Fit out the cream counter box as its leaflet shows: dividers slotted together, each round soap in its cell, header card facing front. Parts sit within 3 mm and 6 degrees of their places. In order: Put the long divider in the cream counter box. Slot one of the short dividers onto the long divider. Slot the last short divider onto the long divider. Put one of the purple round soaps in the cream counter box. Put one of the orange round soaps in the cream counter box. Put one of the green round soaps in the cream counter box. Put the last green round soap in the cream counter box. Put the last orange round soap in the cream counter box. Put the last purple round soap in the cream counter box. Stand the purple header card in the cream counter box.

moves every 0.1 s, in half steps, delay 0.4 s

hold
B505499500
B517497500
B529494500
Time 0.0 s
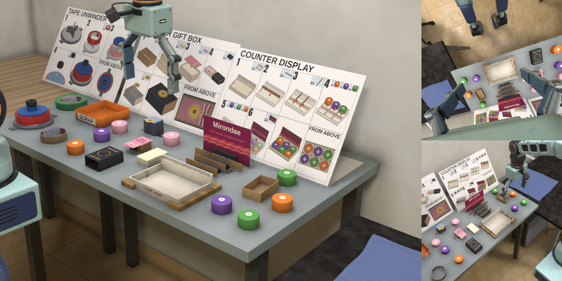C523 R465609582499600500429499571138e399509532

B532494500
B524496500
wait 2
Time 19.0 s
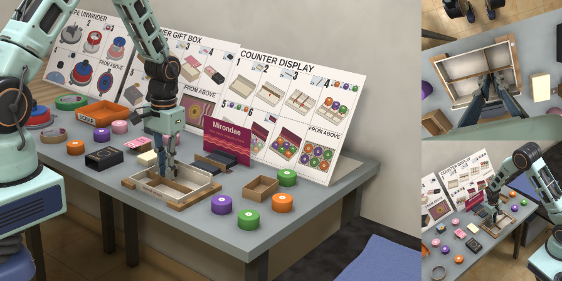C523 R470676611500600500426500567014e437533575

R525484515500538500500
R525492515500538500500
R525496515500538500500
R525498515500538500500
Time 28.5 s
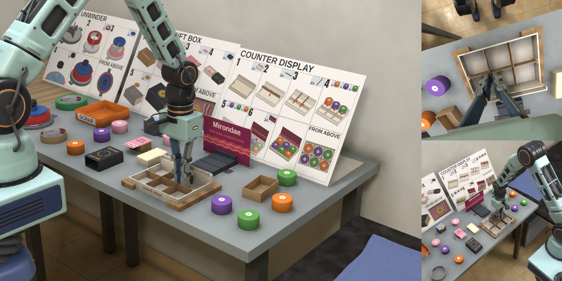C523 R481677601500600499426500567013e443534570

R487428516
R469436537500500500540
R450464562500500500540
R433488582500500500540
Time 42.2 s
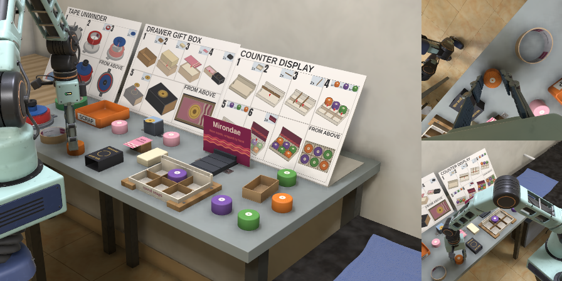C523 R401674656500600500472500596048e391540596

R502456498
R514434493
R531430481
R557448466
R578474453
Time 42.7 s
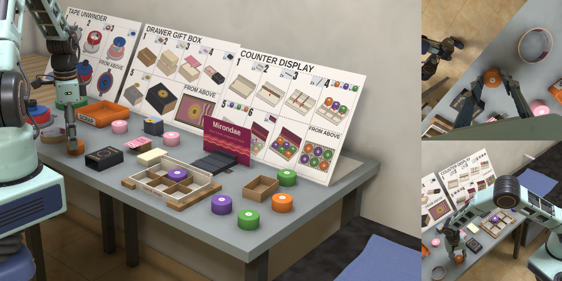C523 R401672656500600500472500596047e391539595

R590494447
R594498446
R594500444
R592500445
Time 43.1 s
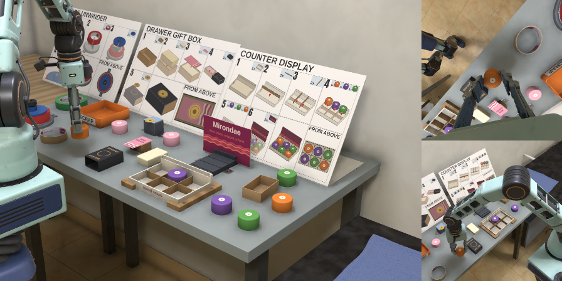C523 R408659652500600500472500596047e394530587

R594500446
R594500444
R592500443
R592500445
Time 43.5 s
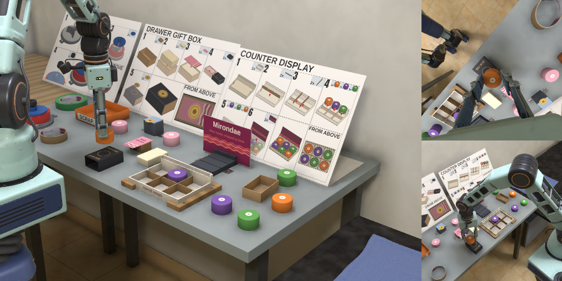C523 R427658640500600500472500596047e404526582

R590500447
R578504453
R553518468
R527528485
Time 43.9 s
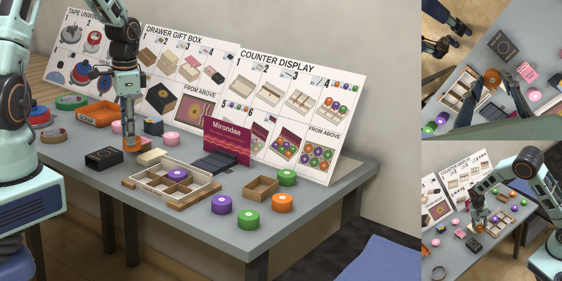C523 R447658628500600500472500596047e414524577

R508520494
R502506500
hold
hold
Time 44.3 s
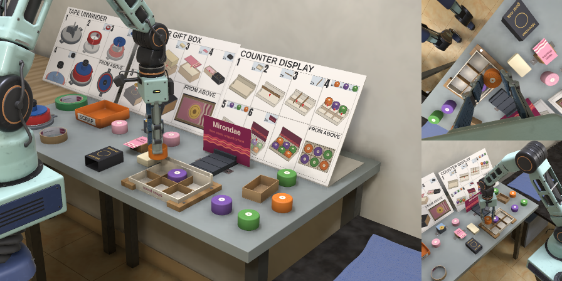C523 R464660618499600501472499596047e423525574

R500512498
R500524496
R500536498
R500538500
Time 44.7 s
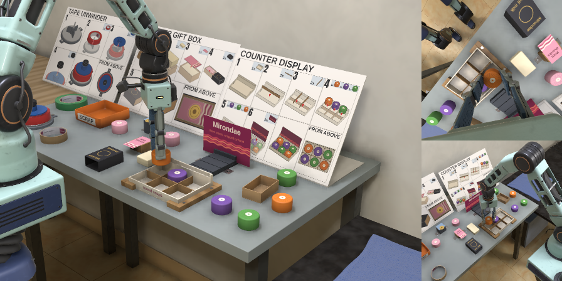C523 R465662617500600500472500596047e424526576

R500532500
R500524500
R500514500
R502508500500502500510
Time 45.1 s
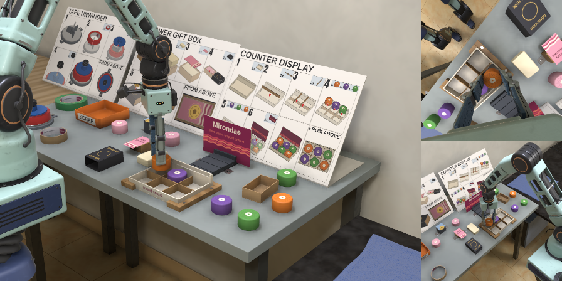C523 R465667617500600500472500596047e426529578

R500502500500502500508
R500502500
hold
hold
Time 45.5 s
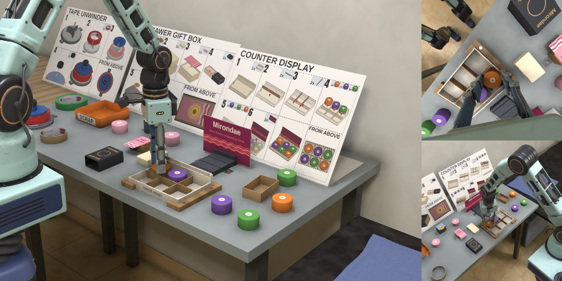C523 R465673617500600500472500596047e428532581

hold
hold
hold
R500482500
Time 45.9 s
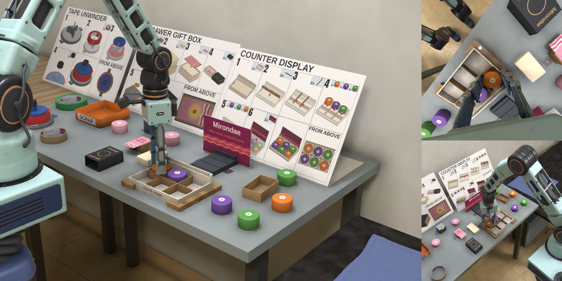C523 R465673617500600500473500596055e428532581

R504462498500498500500
R520446497500492500500
R542448496498486500509
R572466493498476500500
R592486489500468500500
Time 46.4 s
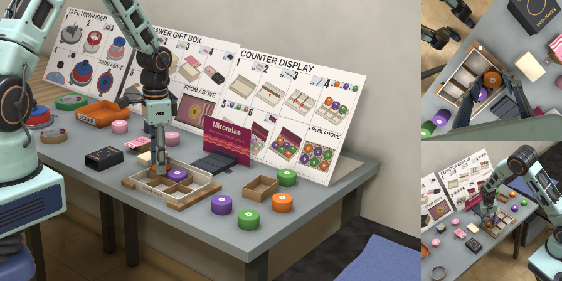C523 R465672617500600500473500596055e427531580

R601498488500466500500
R603500488500466500500
R604500490500466500500
R604500490500466498500
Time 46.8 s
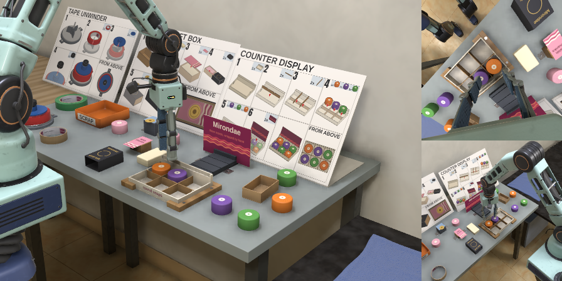C523 R474662616500600500462500593064e429528575

R605500488500464498500
R602500490500464498500
R602500490500466498500
R602500490500466500500
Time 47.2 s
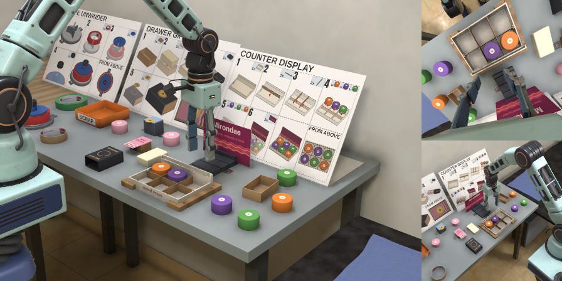C523 R495661613499600500440500580064e442534573

R605502488500466500500
R602502490502468498500
R594504490502470498500
R582508491500472498500
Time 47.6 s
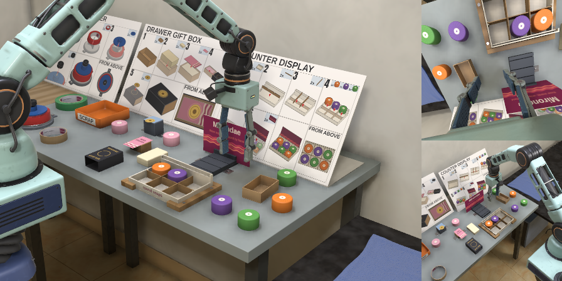C523 R518661611500600500421500561064e456544570

R556520494500480498500
R528528499
R510520500500498498500
R504508502
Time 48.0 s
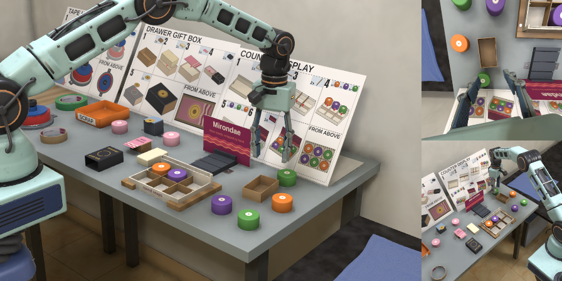C523 R539662608499600500408499540064e469560568

hold
hold
R500510502
R500520506
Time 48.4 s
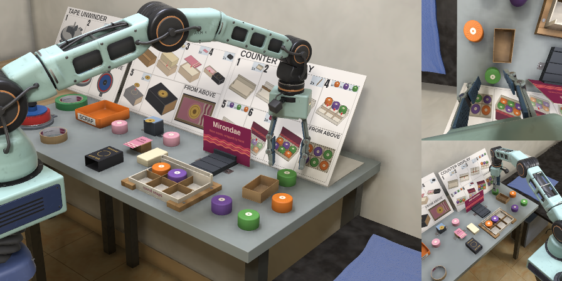C523 R547667607499600500405499531064e474572567

R500528506
R500528502
R500522500
R502512500
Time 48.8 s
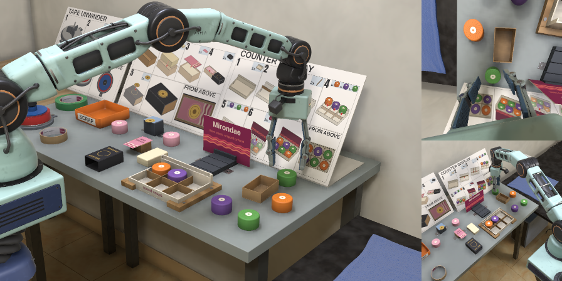C523 R548667607500600500405500531064e474572568

hold
hold
R498500500500500498473
hold
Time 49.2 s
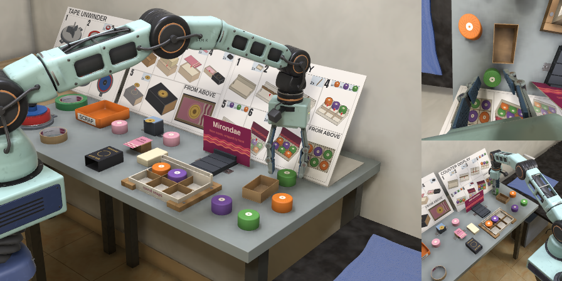C523 R547673608500600500405500531064e474576568

hold
hold
hold
hold
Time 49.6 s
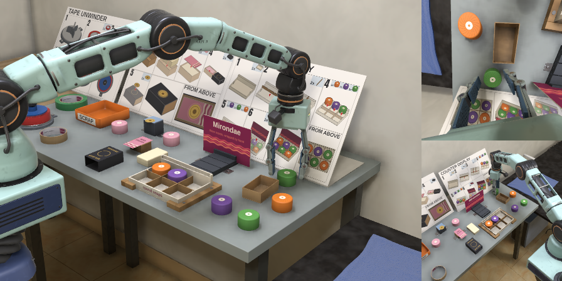C523 R548674608500600500405500531064e474575568

hold
hold
R500480500
R498458500
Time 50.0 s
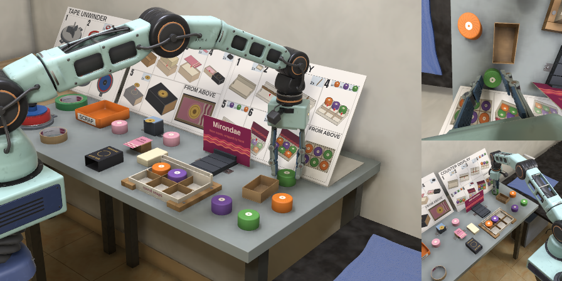C523 R547673608501600500405501531048e474575568

R488436498502498500500
R470430493500498502500
R440446488500496502500
R415472483500494502500
R399490478498492502500
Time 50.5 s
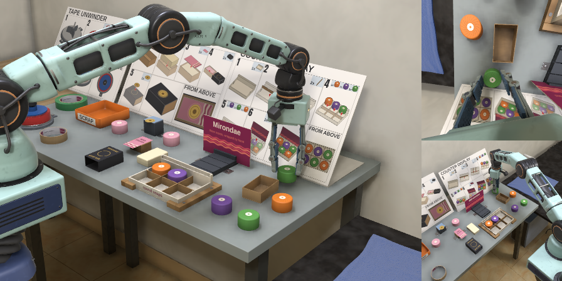C523 R547669608501600500405501531047e473572568

R397496478498492502500
R395500478498494502500e440428492
R395500476500494502500
R397500478500492502500
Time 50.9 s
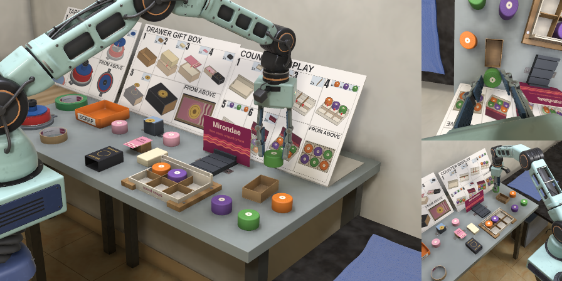C523 R536659606501600501404500528047e466553565

R395502478498492502500
R403502480498494502500
R411506483498494502500
R440516486
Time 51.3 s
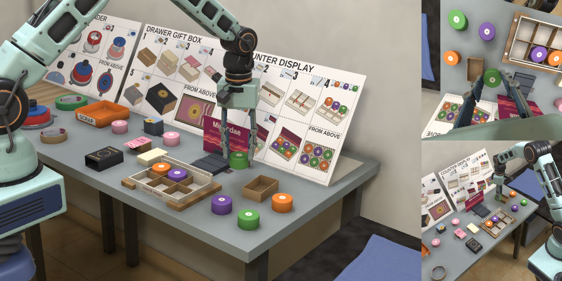C523 R513658601501600500403501524047e453536562

R468526493500498502500
R490520498
R498506500500500502500
R500498500
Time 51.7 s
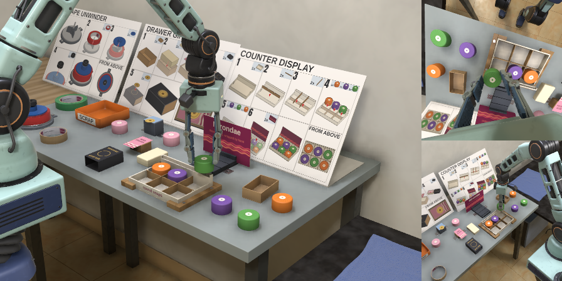C523 R492658597501600500402501518047e442526559

hold
R502502500
R500512502
R498524504502500502500
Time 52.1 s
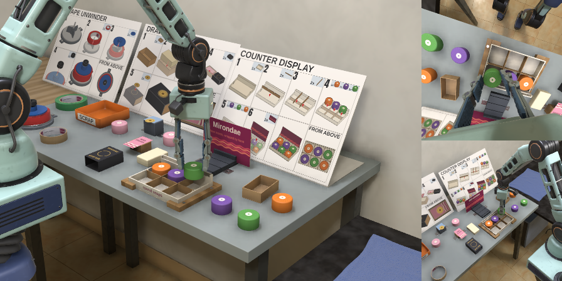C523 R488662596500600500402500518047e442526560

R498536504
R500540502
R500534500
R500524500
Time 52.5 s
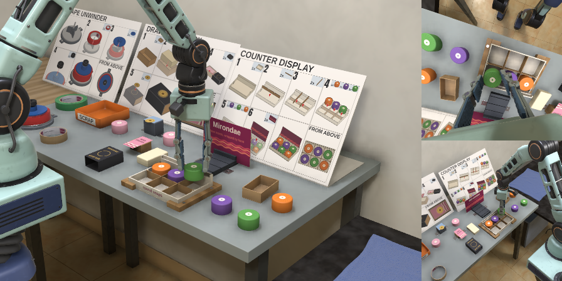C523 R488664596500600500402500518047e442527560

R500514500
R500506500500500500510
R500504500500500500507
hold
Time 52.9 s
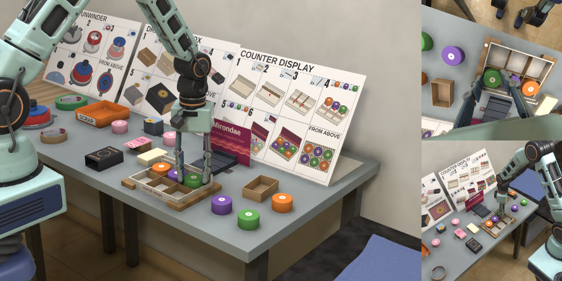C523 R488672597499600500402499518047e447531563

hold
hold
hold
R500482500
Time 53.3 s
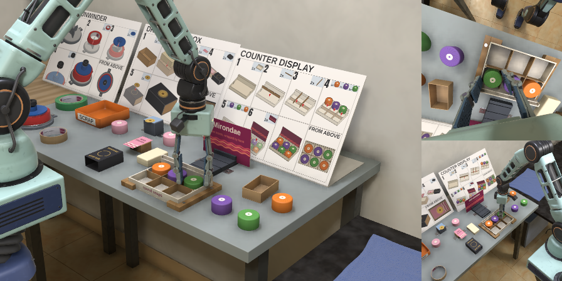C523 R488673597499600500402499518055e447532563

R502462496
R513448482500506500500
R527448465500514500509
R548466444500524500500
R563486426498530500500
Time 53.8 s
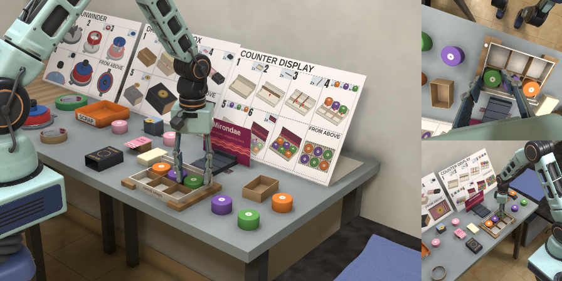C523 R488670597499600501402499518055e447531563

R565500418498532500500
R567502418500532500500
R567500418500532500500
R565500420500534500500
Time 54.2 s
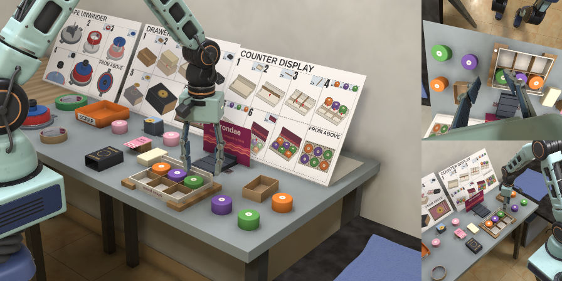C523 R495661587500600501405500530064e444526556

R561504424498532498500
R555508432498526498500
R538520455500518498500
R519530479
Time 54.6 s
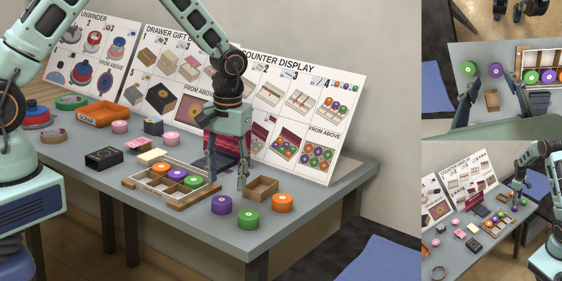C523 R510661570499600501415499552064e450528550

R506522492
hold
R498500500500502500500
R500500502
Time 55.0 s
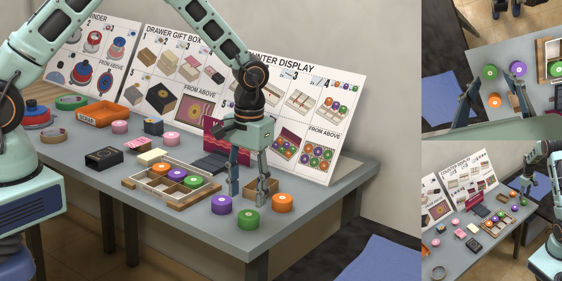C523 R519665557500600500425500566064e457532546

hold
R500502500
R500510500
R500520502
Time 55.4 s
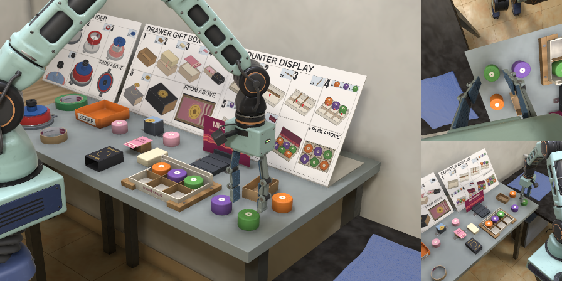C523 R520667557500600500426500567064e458534546

R502528502
R502530502
R500522500
R500512500
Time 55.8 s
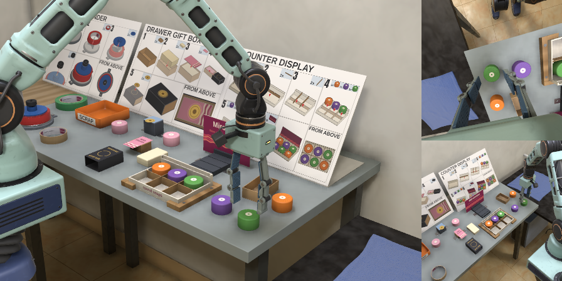C523 R520668557500600500426500567064e459534546

hold
hold
R500500500500498500474
hold
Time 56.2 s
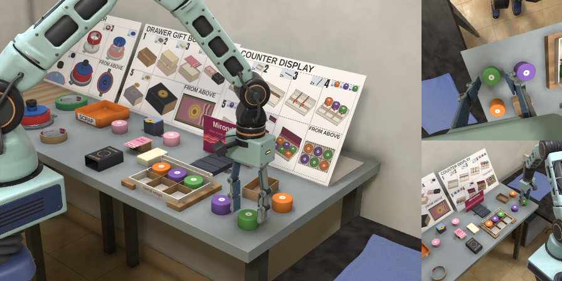C523 R520673557500600500426500567064e462538547

hold
hold
hold
hold
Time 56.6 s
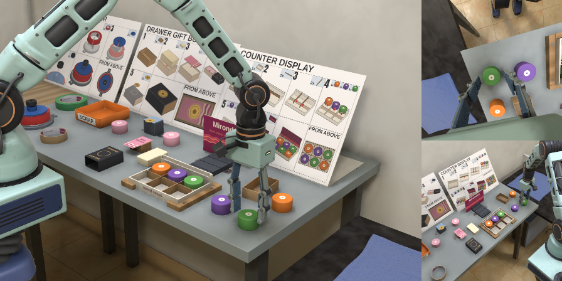C523 R520674557500600500425500567060e462538547

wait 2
R500478500
R498454502
R486432511
R469428523
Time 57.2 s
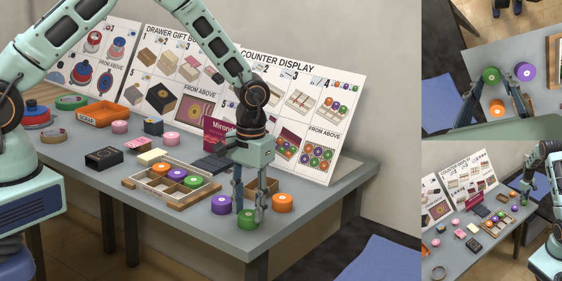C523 R520674557500600500425500567047e462538547

R444450540
R424478557
R411496567
R409498569
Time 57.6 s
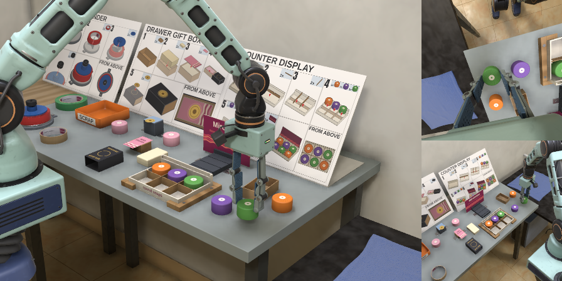C523 R519665558500600501425500566047e457533546

R411500567
R409500569
R409500569
R409500569
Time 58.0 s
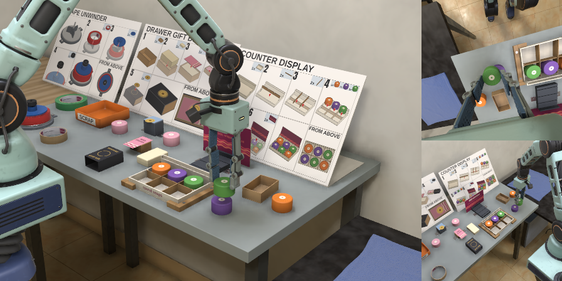C523 R504658570500600500425500567047e445525550

R416502563502500502500
R422506559
R446516540
R473526521
